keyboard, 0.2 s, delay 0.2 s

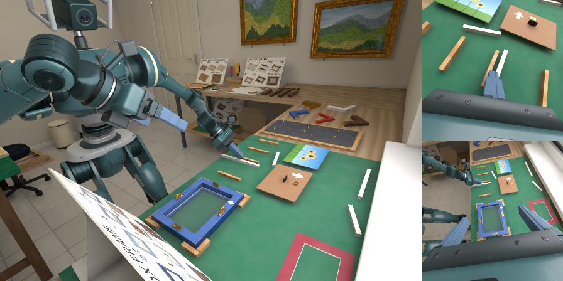R -119 153 440, 50 67 56, 79 -8 -61, 110. L 84 458 819, 64 70 -32, -46 2 -89, 0. Base. Camera 496, -4 42 91, 100 9 0

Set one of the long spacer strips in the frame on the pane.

L> a8 r5 w6 e2 z17
